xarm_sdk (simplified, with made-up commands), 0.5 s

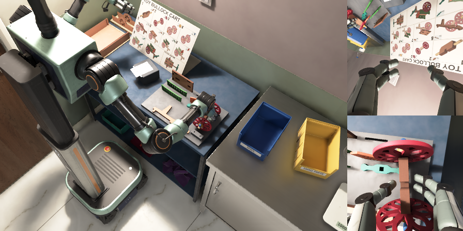R 463 -470 79, 32 10 -94, 19 -98 -4, 36, tips 0 -27 145, 12 26 147, -12 26 147. L 600 177 350, 50 -67 -55, 61 72 -32, 62, tips 0 58 146, 12 -22 146, -12 -21 146. Base. Camera -312 -891 1367, 43 36 -83, 64 -77 0
right.set_servo_cartesian([463.4, -470.4, 79.0, -177.7, -19.3, 10.4])
right.set_gripper_position(243)
right.move_thumb(0.0, -27.3, 145.5)
right.move_index(11.5, 26.2, 146.9)
right.move_middle(-11.5, 25.7, 146.8)
left.set_servo_cartesian([600.1, 176.6, 350.1, -149.7, 50.8, 164.1])
left.set_gripper_position(418)
left.move_thumb(0.0, 57.5, 145.6)
left.move_index(11.5, -21.7, 146.2)
left.move_middle(-11.5, -21.4, 146.1)
base.move(0.0, 0.0, 0.0)

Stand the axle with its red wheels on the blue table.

right.set_servo_cartesian([463.6, -470.3, 77.6, -177.9, -19.3, 10.4])
right.set_gripper_position(164)
right.move_thumb(0.0, -21.3, 145.5)
right.move_index(11.5, 19.2, 146.9)
right.move_middle(-11.5, 20.7, 146.8)
left.set_servo_cartesian([599.8, 176.5, 350.2, -149.5, 50.8, 164.2])
left.set_gripper_position(417)
left.move_thumb(0.0, 58.3, 145.6)
left.move_index(11.5, -22.3, 145.6)
left.move_middle(-11.5, -21.9, 145.6)
base.move(0.0, -0.1, 0.0)
